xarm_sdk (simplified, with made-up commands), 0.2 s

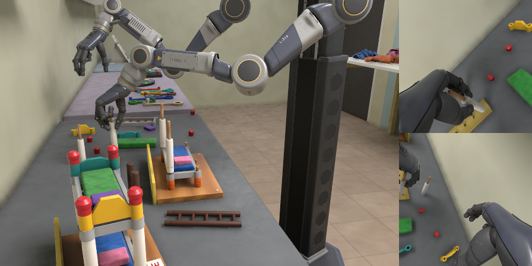R 522 -462 253, 0 -1 -100, 96 28 0, 87, tips 15 -4 124, 24 98 125, 6 98 125, -10 41 66, -21 39 60. L 563 -218 116, 0 0 -100, -81 59 0, 9, tips 15 -35 124, 24 -60 125, 7 -59 125, -9 -40 61, -20 -39 55. Base. Camera 929 761 426, -55 -78 -32, -82 58 -1
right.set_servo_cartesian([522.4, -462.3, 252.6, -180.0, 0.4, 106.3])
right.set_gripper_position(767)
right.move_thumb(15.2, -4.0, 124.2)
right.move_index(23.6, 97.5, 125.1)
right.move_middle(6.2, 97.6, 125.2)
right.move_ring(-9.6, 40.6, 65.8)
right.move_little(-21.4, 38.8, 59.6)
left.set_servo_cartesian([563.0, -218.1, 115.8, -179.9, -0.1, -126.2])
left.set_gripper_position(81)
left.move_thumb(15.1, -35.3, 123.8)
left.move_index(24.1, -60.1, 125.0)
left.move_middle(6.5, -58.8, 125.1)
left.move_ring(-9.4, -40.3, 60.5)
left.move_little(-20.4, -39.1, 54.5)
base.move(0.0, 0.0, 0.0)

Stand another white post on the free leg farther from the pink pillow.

right.set_servo_cartesian([522.3, -462.1, 252.7, -180.0, 0.4, 106.3])
right.set_gripper_position(769)
right.move_thumb(14.8, -4.0, 124.2)
right.move_middle(6.2, 98.0, 125.2)
right.move_ring(-9.6, 40.6, 65.9)
right.move_little(-21.2, 38.8, 59.7)
left.set_servo_cartesian([560.7, -215.5, 166.9, -180.0, -0.1, -126.7])
left.set_gripper_position(0)
left.move_thumb(16.4, -53.4, 117.1)
left.move_index(22.2, -50.7, 121.5)
left.move_middle(6.1, -50.4, 121.3)
left.move_ring(-10.5, -40.3, 58.1)
left.move_little(-20.4, -39.2, 52.9)
base.move(0.1, 0.0, 0.0)
